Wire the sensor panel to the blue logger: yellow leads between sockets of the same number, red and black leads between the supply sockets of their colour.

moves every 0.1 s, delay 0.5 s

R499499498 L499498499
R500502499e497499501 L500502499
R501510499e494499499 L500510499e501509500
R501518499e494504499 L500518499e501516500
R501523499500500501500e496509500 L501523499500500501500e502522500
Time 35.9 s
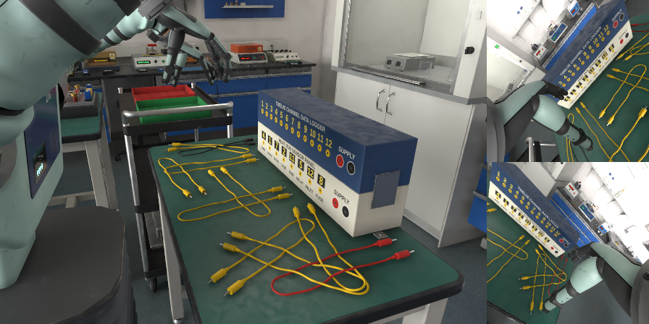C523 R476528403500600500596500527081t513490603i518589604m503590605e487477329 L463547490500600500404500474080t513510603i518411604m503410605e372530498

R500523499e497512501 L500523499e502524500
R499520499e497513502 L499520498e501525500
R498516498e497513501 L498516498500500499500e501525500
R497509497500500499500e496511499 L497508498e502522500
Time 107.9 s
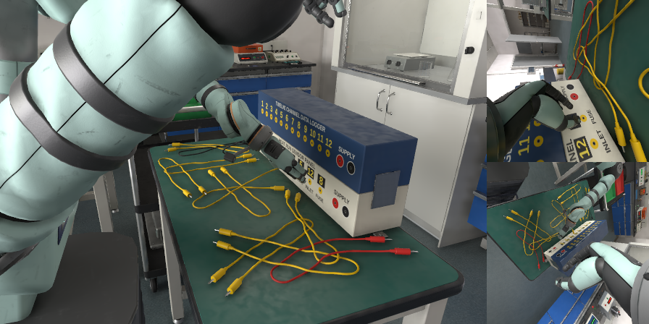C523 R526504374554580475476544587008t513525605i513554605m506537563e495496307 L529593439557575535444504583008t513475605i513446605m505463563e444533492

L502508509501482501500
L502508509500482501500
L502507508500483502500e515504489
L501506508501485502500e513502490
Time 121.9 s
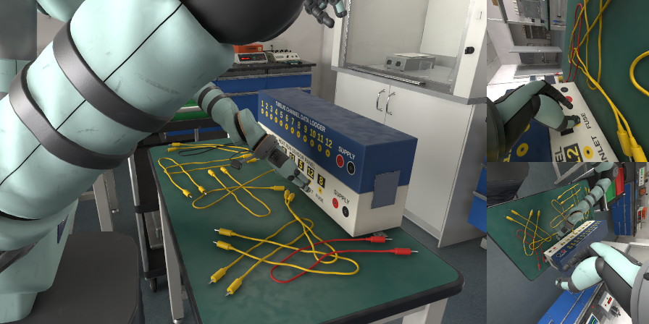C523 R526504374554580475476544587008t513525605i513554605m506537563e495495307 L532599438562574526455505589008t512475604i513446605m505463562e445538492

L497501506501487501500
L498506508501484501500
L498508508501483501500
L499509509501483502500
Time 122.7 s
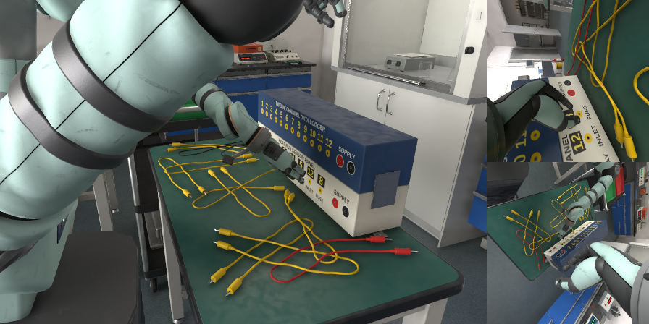C523 R526504374554580475476544587008t513525605i513554605m506537563e495495307 L528595440553575539438504578008t512475604i513446605m505463562e444537493

L499508509500484502500
L499507508500486501500
L499505505501490501500
L499502503501494501500
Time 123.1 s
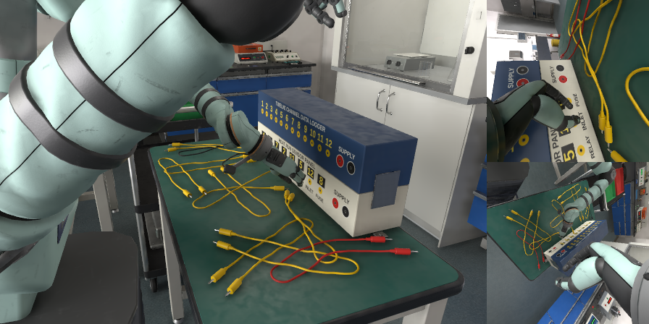C523 R526504374554580475476544587008t513524605i513554605m506537563e495495307 L527600445539576552419501559008t512475604i513446605m505463562e448541491

L499500501500497500500
hold
hold
L502499499
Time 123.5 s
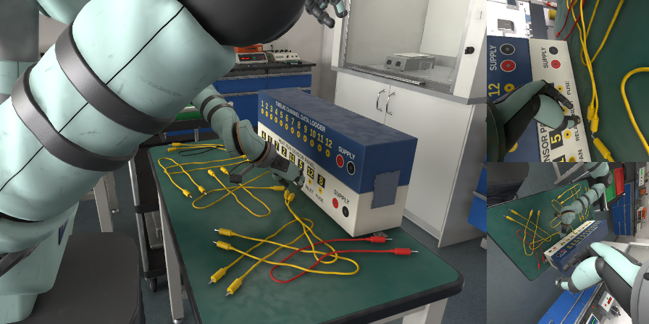C523 R526504374554580475476544587008t513524605i513554605m506537563e495496307 L527604450524576560408499538008t512475604i513446605m505463562e452544488

L504502498
L503507498
L502511498
L500511499500499500500
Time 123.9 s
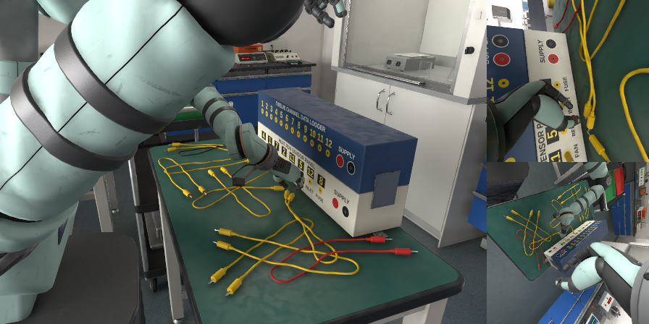C523 R526504374554580475476544587008t513525605i513554605m506537563e495496307 L527605451520576561406498533008t512475604i513446605m505463562e454544487

L499509499
L499507499
L498505500
L497504500
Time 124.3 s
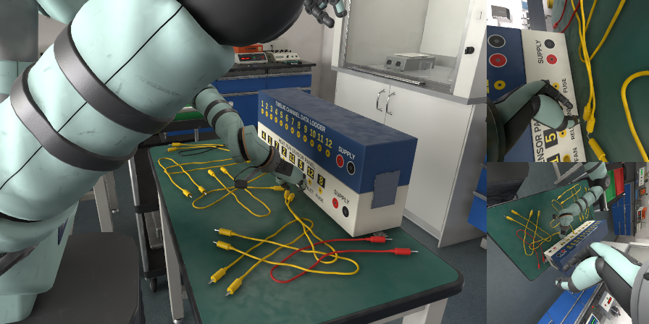C523 R526504374554580475476544587008t513525605i513554605m506537563e495496307 L528607450520576561406498533008t512475604i513446605m505463562e455546486

L496503501t502500500
L496501502
L495499501
hold
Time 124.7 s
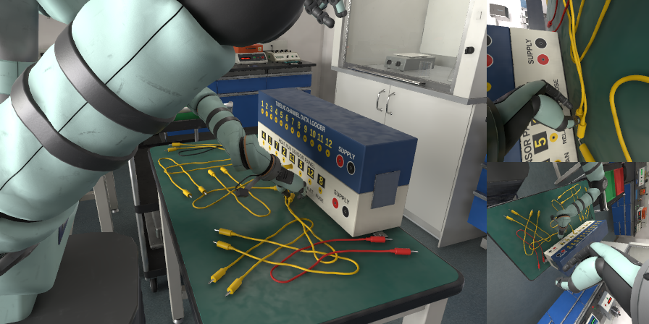C523 R526504374554580475476544587008t513524605i513554605m506537563e495496307 L528612450519576562405498532008t512475604i513446605m505463562e456549485

hold
Li500501500
Lt500501501
Lt500499501i500503500
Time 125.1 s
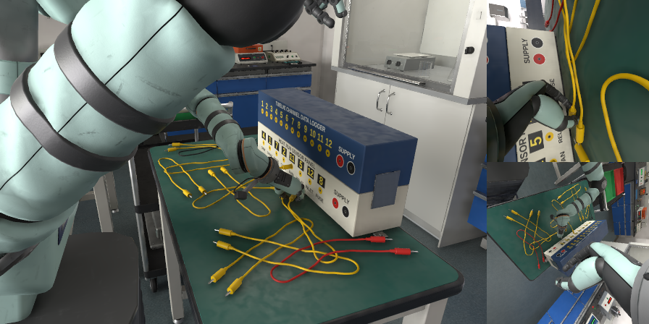C523 R526504374554580475476544587008t513525605i513554605m506537563e495496307 L527614451519576562405498532007t512475604i513446605m505463562e455550486

Lt500496500i501506500
Lt500494500
Lt500494500i501507500
Lt500498499i500503499
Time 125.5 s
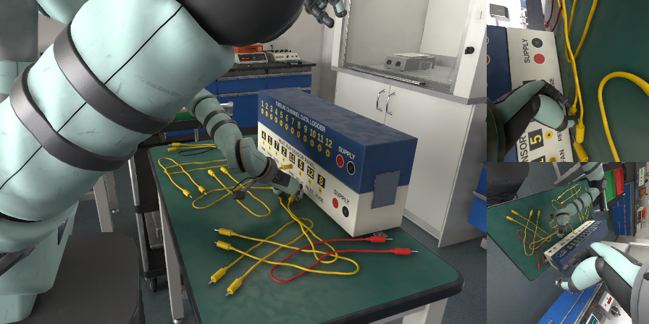C523 R526504374554580475476544587008t513524605i513554605m506537563e495496307 L526614451519576562405498532007t513475604i513446605m505463562e455550486

Lt501493497i502509497m500500499
Lt502487495i503514494m500500497
L499499500t501490497i502510496
Lt501490497i502511496m500500497
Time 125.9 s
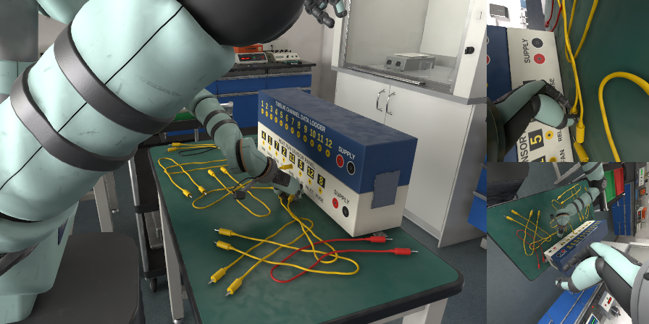C523 R526504374554580475476544587008t513525605i513554605m506537563e495496307 L527614451519576562405498532004t513472605i513449606m505463562e455550486

Lt501488496i501513495m500500497
Lt501486495i502514495
Lt501488496i502512496m500500497
Lt501490497i502511497
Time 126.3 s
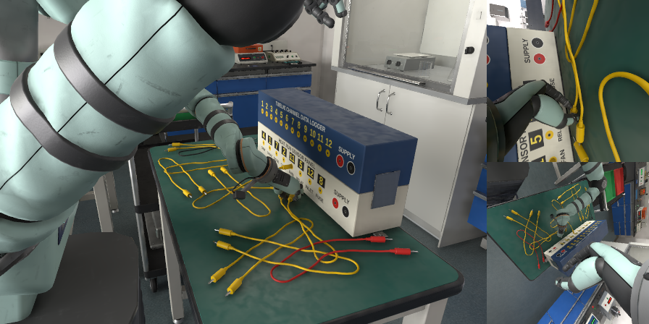C523 R526504374554580475476544587008t513525605i513554605m506537563e495496307 L527614451519576562405498532001t513471604i514450606m505463561e455550486

Lt501486495i502514494m500500498
L501497499t503479492i504521491m500500498
L502495499t503481492i504519491m500500498
L504491498t501488496i502512496m500500498
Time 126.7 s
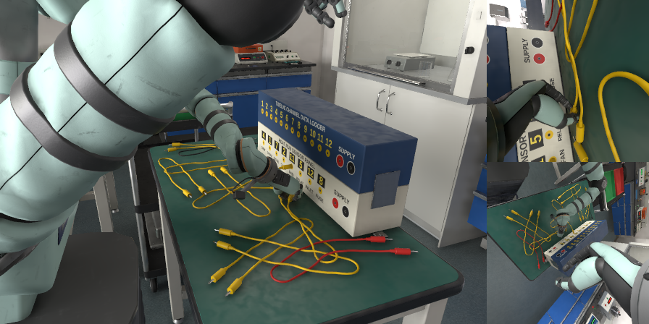C523 R526504374554580475476544587008t513525605i513554605m506537563e495496307 L527614451519576562405498532001t513471604i513451605m505463558e455550486

L506487497500501500500t501489496i502510496m500499498e505491496
L503482495500502500500
L498478493500504500500
L490477490500509499500
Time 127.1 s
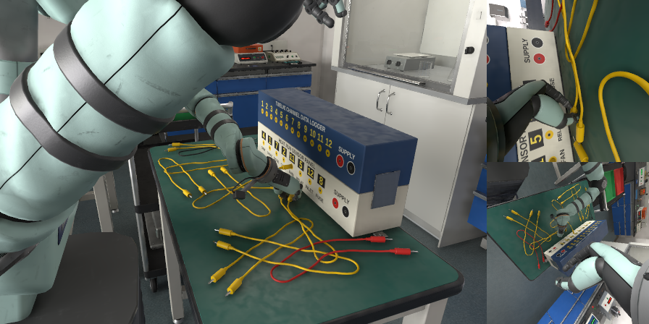C523 R526504374554580475476544587008t513524605i513554605m506537563e495496307 L527614451519576562405498532001t513471604i513451605m505463555e455550486

L484478488500513499500
L483482487499515499500t502488496i502512496
L485487487499517499500t502486495i502515494
L489490489499518499500t502483494i503517493
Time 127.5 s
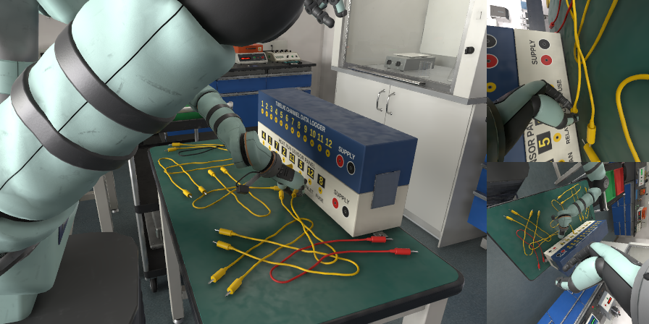C523 R526504374554580475476544587008t513525605i513554605m506537563e495496307 L529609450520576561406498533002t513471604i513451605m506462553e456546485

L493493490499519499500t502481493i504519492
L496495491499519499500t502479491i504521490
L497495492499518499500t502477490i504523489
L498495492499518499500t502480491i504521490e491492504
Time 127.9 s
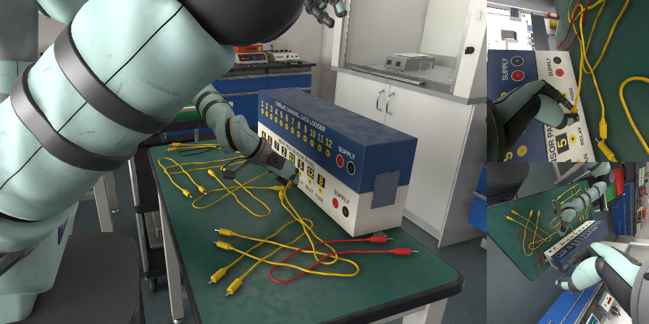C523 R526504374554580475476544587008t513525605i513554605m506537563e495496307 L524600445532576556413499550002t513471604i514451605m506462553e450541489

L499496492498518499500t501486495i503515494e493491502
L502499493498517499500t501489496i502513495
L505501496499516499500
L509505499499513500500t501490497i501511496
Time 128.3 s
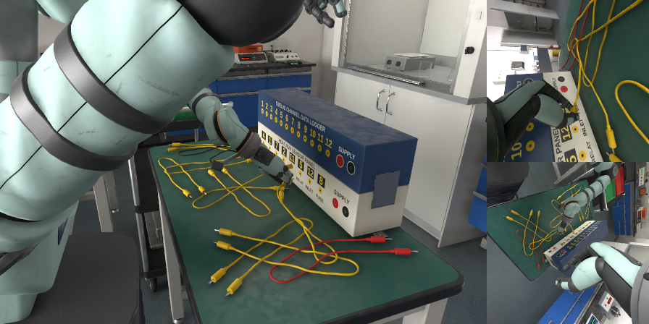C523 R526504374554580475476544587008t513525605i513554605m506537563e495496307 L521597440547576544431501572001t513470604i513451605m506462552e443539494

L513507501499509500500
L513510502
L512510503500502500500
L509507503
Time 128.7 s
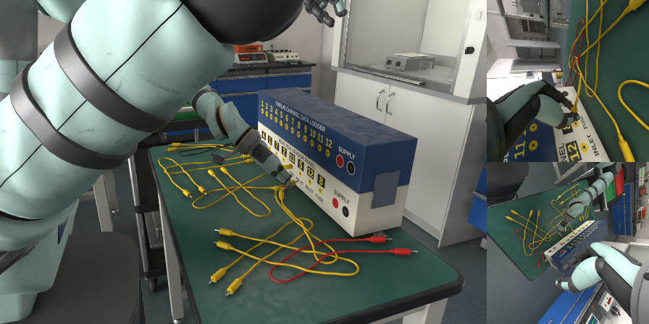C523 R526503374554580475476544587008t513525605i513554605m506537563e495495307 L522596436558576528453504588001t513470604i514451605m506462552e439536495

L505504501
L502502500
hold
L499498499
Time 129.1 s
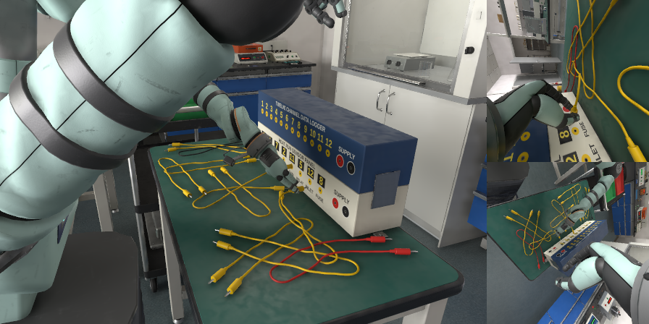C523 R526504374554580475476544587008t513524605i513554605m506537563e495495307 L527600437562576519466505594002t513471604i513451605m506462552e443535493

hold
hold
L501498500
L504498500500500499500
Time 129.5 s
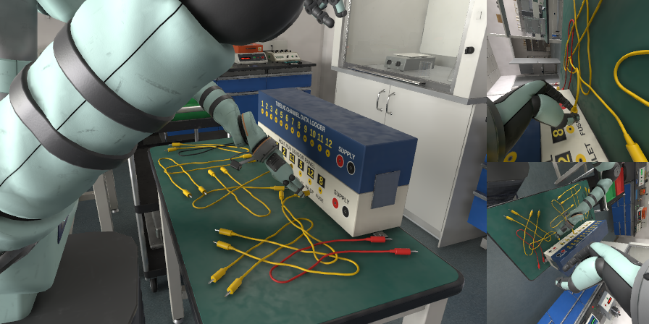C523 R526504374554580475476544587008t513525605i513554605m506537563e495495307 L530603438562576518466505594002t513471604i513451605m506462552e445536492

L506498501501501499500
L507498502501501499500
L506498502
L505498502
L504498501
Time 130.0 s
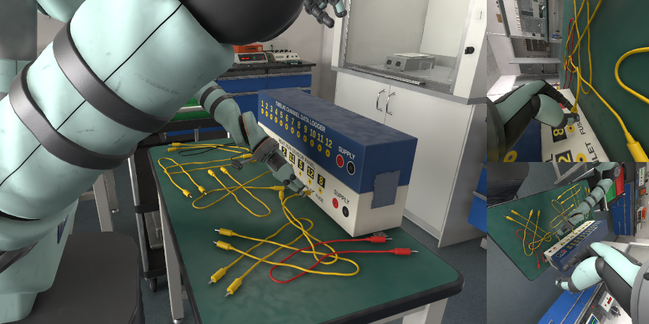C523 R526504374554580475476544587008t513525605i513554605m506537563e495495307 L531603438562576518466505594002t513471604i513451605m506462552e445535492

L502498500
L501498500
Lt500486495i502513495
Lt500484494i503515494
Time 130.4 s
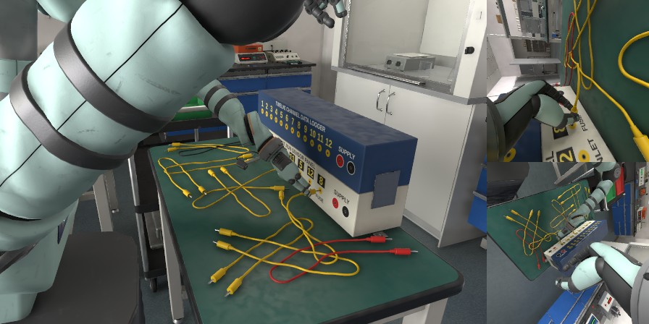C523 R526504374554580475476544587008t513524605i513554605m506537563e495495307 L534603439563575518467505594002t513471604i513451605m506462552e447535490

Lt500482493i503518493
Lt501479491i504521491
L501499500t501477490i504523489
L502499501
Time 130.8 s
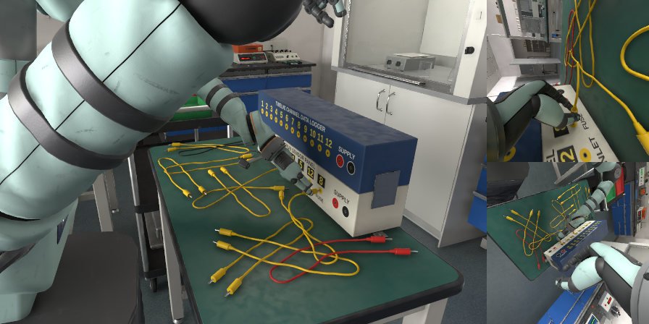C523 R526504374554580475476544587008t513524605i513554605m506537563e495495307 L535602439563575518467505594002t514471604i513451605m506462552e448534489

L503499501
L503500501
hold
L502500501
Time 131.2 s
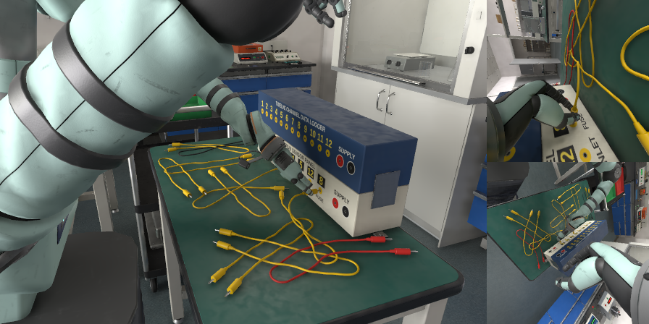C523 R526504374554580475476544587008t513524605i513554605m506537563e495495307 L535602439563575518467505594001t514470604i513451605m506462552e448534489

hold
hold
hold
hold
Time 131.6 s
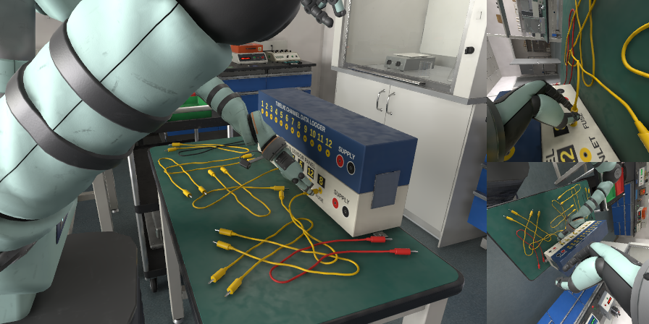C523 R526504374554580475476544587008t513525605i513554605m506537563e495495307 L536602440563575518468505594001t514470604i513451605m506462552e449533489

L501499501
L502499501
L503500501
L504500502
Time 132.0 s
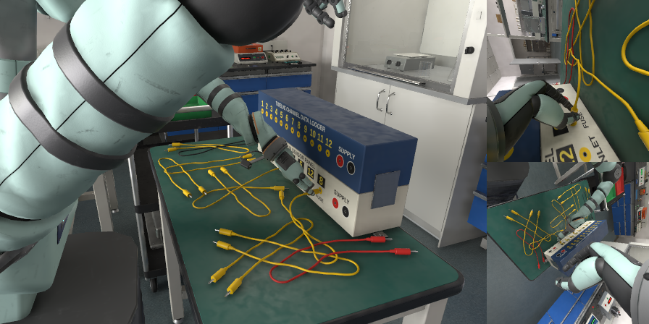C523 R526504374554580475476544587008t513524605i513554605m506537563e495495307 L536603440563575518467505594001t514470604i513451605m506462552e449533489

L504500502
L504500502
hold
hold
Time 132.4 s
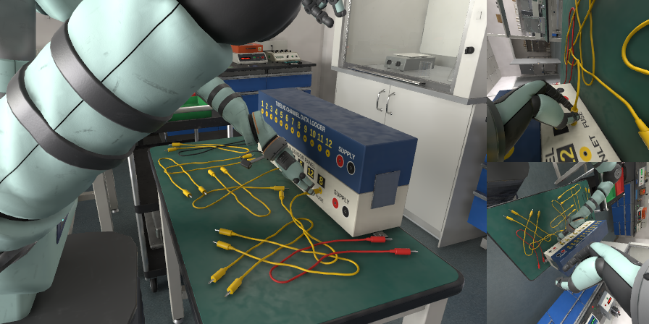C523 R526504374554580475476544587008t513525605i513554605m506537563e495495307 L536603440563576518467505594001t514470604i513451605m506462552e449533489

L505499503t499474487i505526486
L506499504t500470485i506529483
L506500505t500470484i506530482
L506500505
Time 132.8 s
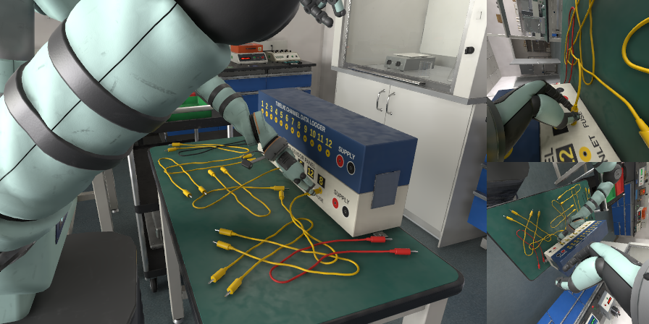C523 R526504374554580475476544587008t513524605i513554605m506537563e495495307 L537603440563576518468505594001t515470604i513452605m506462552e450533488

Lt502470484
L506501504
L506501504
hold
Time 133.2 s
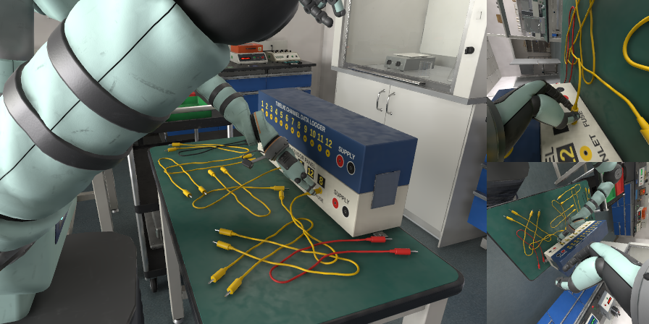C523 R526503374554580475476544587008t513525605i513554605m506537563e495496307 L537603440563576518468505595000t515470604i514452605m506462552e450532488

hold
L503501502t499474488i505526486
L502500502t498477490i504523489
L500500501t498480491i504521490
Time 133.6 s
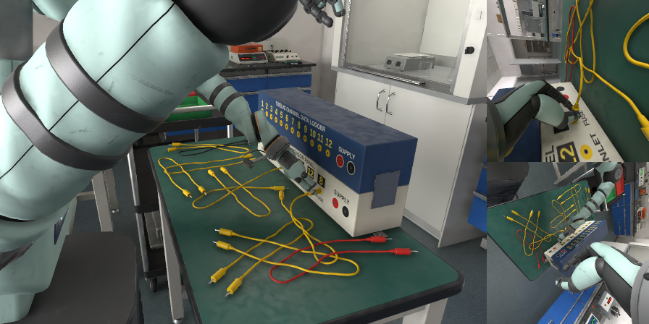C523 R526504374554580475476544587008t513524605i513554605m506537563e495496307 L538602440563576517468505595000t517469604i514452605m506462552e451532487

L498500500t498481492i504520491
L498499499t498482493i503519492
L497499498t498483493i503518492
Li503517493
Lt500484494
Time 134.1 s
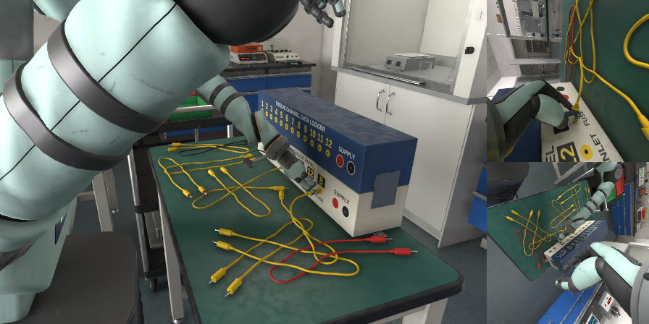C523 R526504374554580475476544587008t513525605i513554605m506537563e495496307 L538602440563576518468505595000t517469604i513452605m506462552e451532487

hold
hold
Lt505483493i492515492
Lt506484494
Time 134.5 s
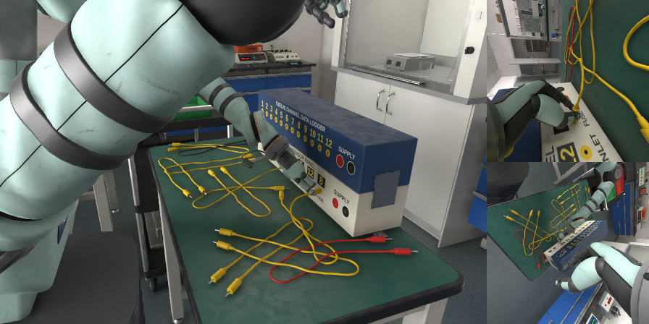C523 R527504374554580475476544587008t513524605i513554605m506537563e495495307 L537602440563575518467505594001t516470604i517451606m506462552e450533488

Lt504492498i496510496
Lt500499500i509504499
Lt498500500i511501501
Lt497501500i507500500
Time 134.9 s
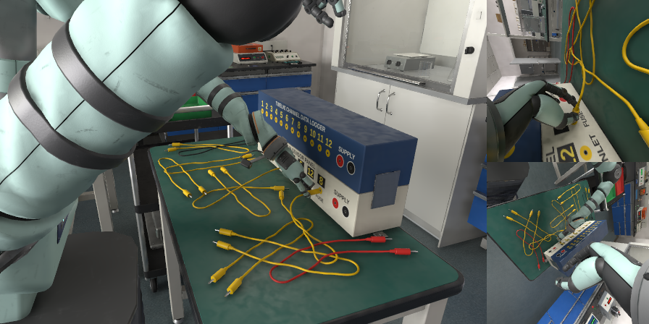C523 R526504374554580475476544587008t513525605i513554605m506537563e495495307 L536602440563575518467505594000t513470604i525455605m506462552e449533489

Lt498501499i503500499
Lt499503499i501498499m500500501
Lt500507500i496491500m500501504
Li490490500m500502506
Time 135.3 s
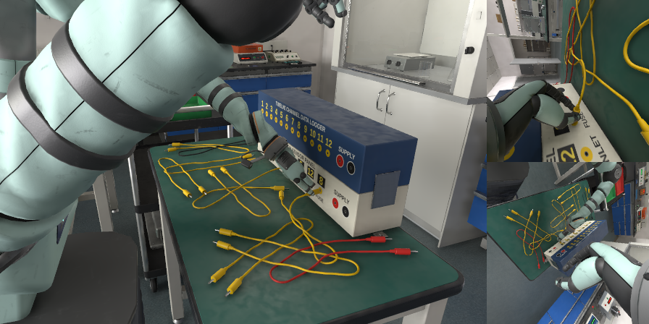C523 R526504374554580475476544587008t513525605i513554605m506537563e495495307 L537602440563575518467505594002t515472605i518452605m506462552e449533488

Lt500504500i491494500m500501506
Lt500501500i493498500m500500505
Li496501500m500500504
hold
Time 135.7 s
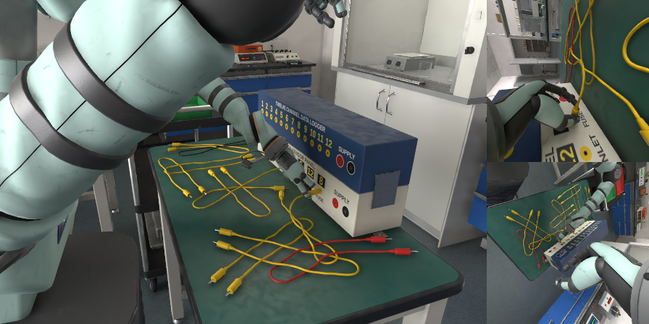C523 R526504374554580475476544587008t513524605i513554605m506537563e495495307 L537603440563575518467505594004t513473604i526451605m506462553e449533489

Li498501500
hold
L497499498500499500500i499500500
L496500497500497499500
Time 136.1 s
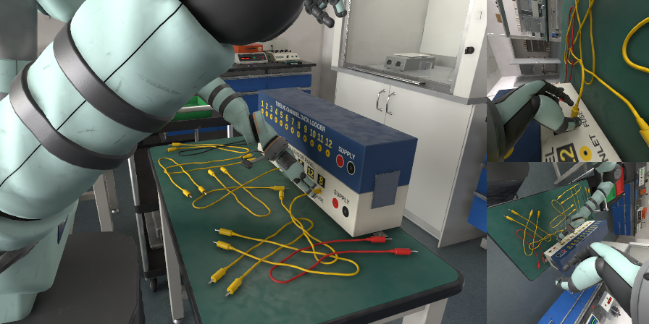C523 R526504374554580475476544587008t513525605i513554605m506537563e495495307 L537603440563575518467505594013t513479604i516442605m506464559e449533489

L495501497500495499500
L493501497500493499500
L493500497500493499500
L495500497500494499500
L497499498500496499500
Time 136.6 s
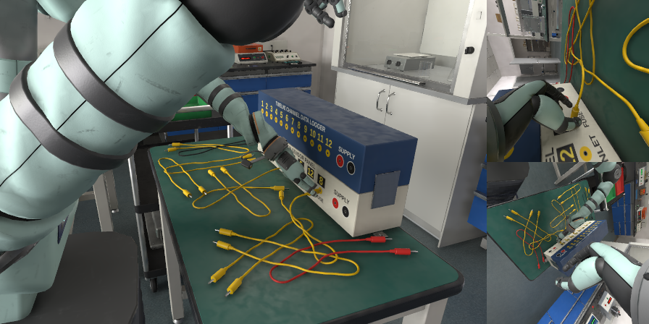C523 R526504374554580475476544587008t513524605i513554605m506537563e495495307 L536603440563575518467505594013t513479604i513443605m506464562e449534489

hold
hold
L499499499
Lt500496500i500505500
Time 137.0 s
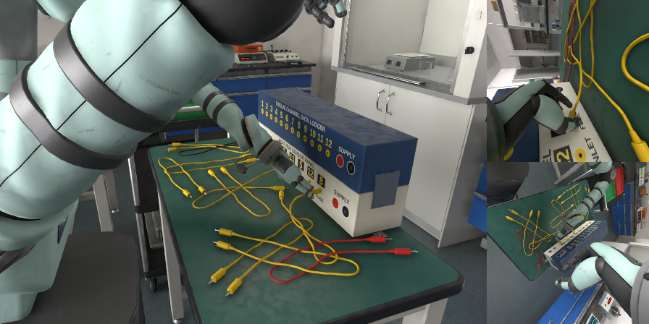C523 R526504374554580475476544587008t513524605i513554605m506537563e495495307 L534604439562575524458505591013t513479604i513443605m506464562e446542492

hold
L499498499t500496500i500505500
Lt500496500i500505500
Li501505500
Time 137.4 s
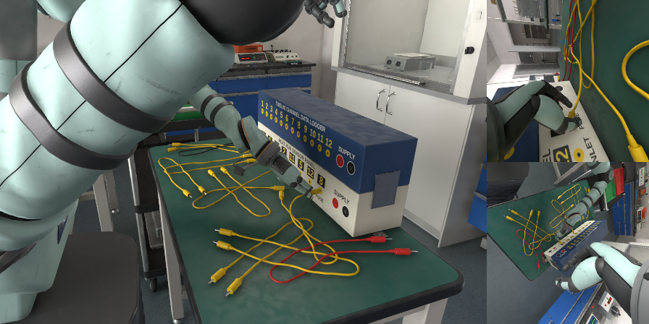C523 R526504374554580475476544587008t513525605i513554605m506537563e495495307 L534604439562574526455505589013t513479604i513443605m506464562e445544492

Lt500497500i501505500
Lt500496500i501506500
Li500505500
Lt500496500i500505499
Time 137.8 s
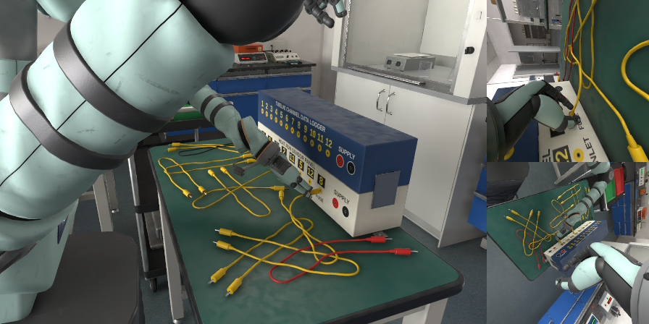C523 R526504374554580475476544587008t513525605i513554605m506537563e495495307 L534604439562574526455505589006t513475604i513448605m506464562e445544492

Lt500499500
Lt500493498i501509497m500500499
Lt501489496i502512495m500500497
hold
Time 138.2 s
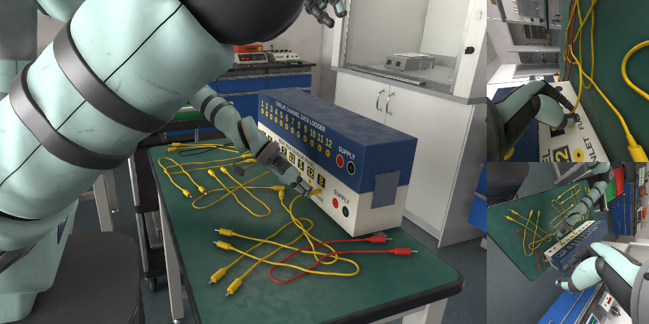C523 R526504374554580475476544587008t513525605i513554605m506537563e495495307 L534604439562574526455505589000t513471604i514453606m506464562e445544492

Li502512496m500500497
Lm500500497
Lt501489497
Li502513495m500500497
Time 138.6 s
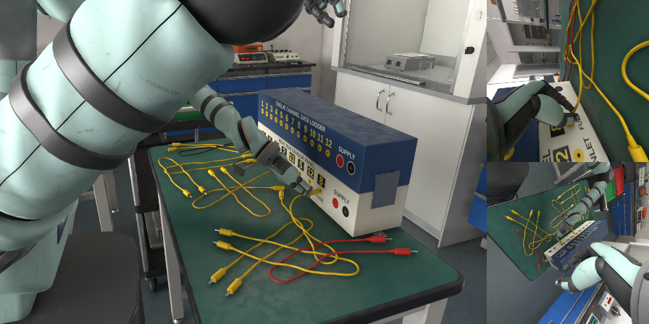C523 R526504374554580475476544587008t513524605i513554605m506537563e495495307 L533604439562574526455505589000t513470605i514455606m506464561e445544492

Lt501488496
Lt501487496m500500497
hold
hold
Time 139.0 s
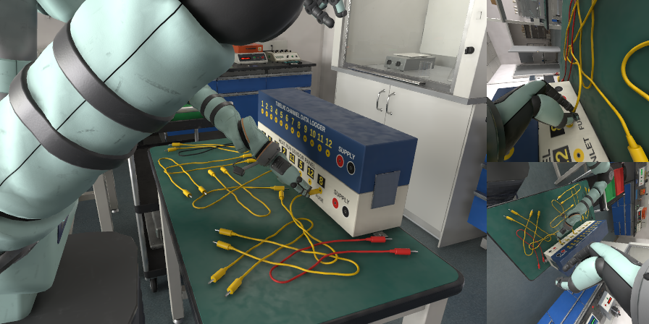C523 R526504374554580475476544587008t513524605i513554605m506537563e495495307 L533604439562574526455505589000t513470604i514456606m506464557e445544492

hold
L500498499500500502500m500499499
L501497500498500505500
L502496501498500505500
L504497501
L506498502500499501500
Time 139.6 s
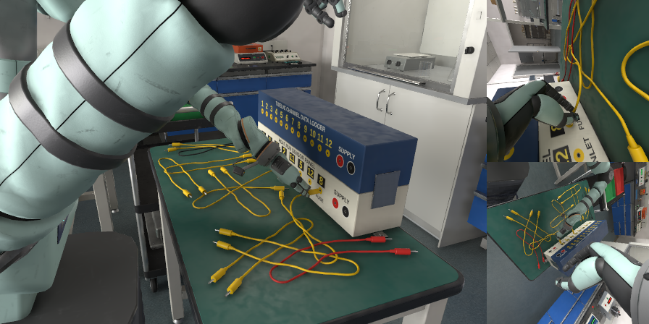C523 R526504374554580475476544587008t513525605i513554605m506537563e495495307 L533604439562574526455505589000t512470605i514456606m506464554e445544492

L508499503
L509500504
L509501505
hold
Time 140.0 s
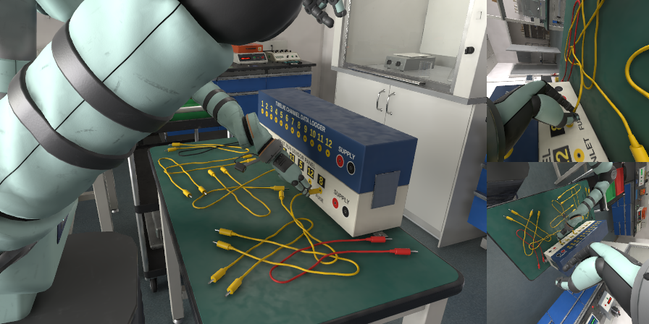C523 R526504374554580475476544587008t513524605i513554605m506537563e495495307 L534603439557578525455505589000t513470605i514457606m506463553e447540491

L508500505
hold
hold
hold
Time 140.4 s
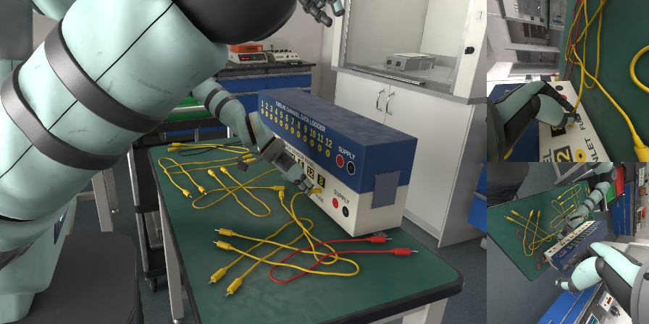C523 R526503374554580475476544587008t513525605i513554605m506537563e495496307 L535603439557579525455505589000t514472605i514459605m506463553e449538490

L508500506
L509500507
L508500506
L507499506
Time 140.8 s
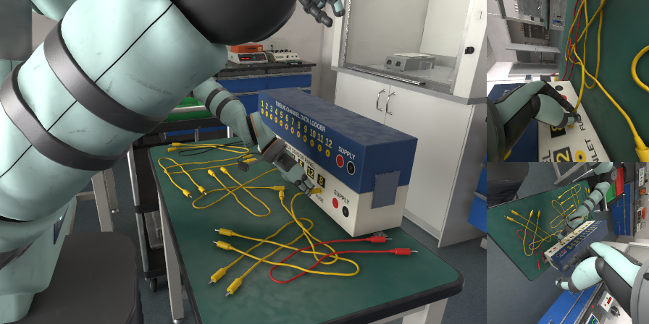C523 R526503374554580475476544587008t513524605i513554605m506537563e495496307 L535603438556579525455505589000t515473605i515460604m506463553e449538489

hold
hold
hold
L504499506
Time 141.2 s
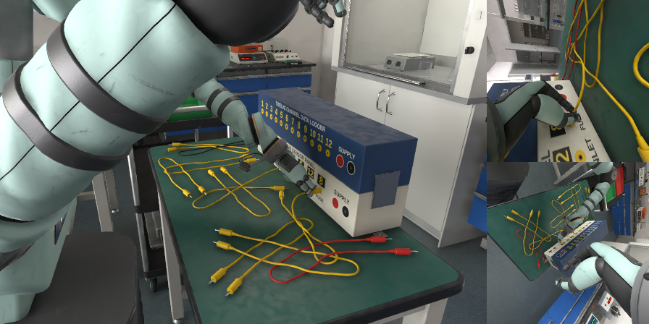C523 R526504374554580475476544587008t513525605i513554605m506537563e495496307 L536603439556579525455505589000t515472605i515460604m506463553e450538489

L502499505
L500499504
L498498502
L496498501
L495498500
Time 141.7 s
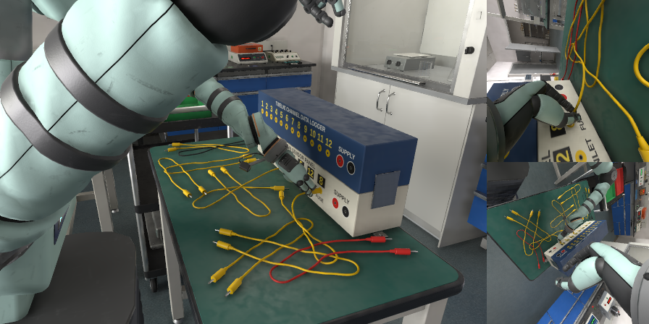C523 R526503374554580475476544587008t513525605i513554605m506537563e495496307 L536603439556579525455505589000t515472605i515460605m506463553e450538489

hold
hold
hold
Lt502489496i502510496m500500501
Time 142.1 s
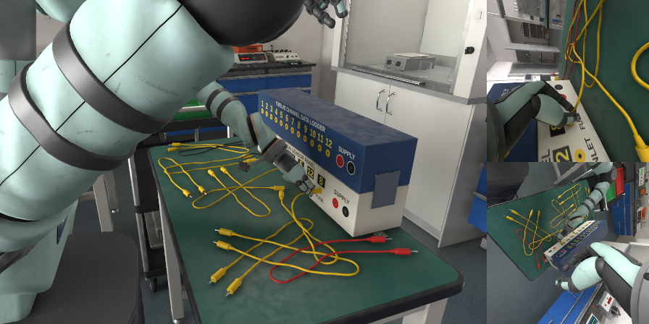C523 R527504374554580475476544587008t513525605i513554605m506537563e495496307 L536604439557579525454504589000t513471605i514458605m506463553e449539490

Lt501496498i500502499m500500504
Lt501503500i499492500m500500505
L497497499t500506500i498489500m500502507
Lt500506500i498489499m500501506
